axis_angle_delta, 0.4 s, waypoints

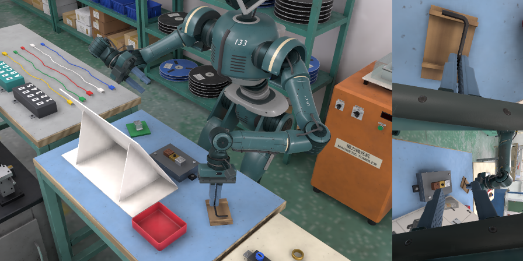R 448 -96 238, -30 81 -50, -17 47 87, 41. L 518 340 33, 24 18 -95, 81 -59 9, 5. Base. Camera 1211 961 956, -57 -59 -58, -73 69 2

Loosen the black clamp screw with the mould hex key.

right position: 0.0 0.0 0.0; rotation: -0.40 -0.84 -0.37 0.5
left position: -1.3 -4.3 6.0; rotation: -0.16 -0.04 -0.99 18.5; gripper: 0.0
base: 0.0 0.0 0.0
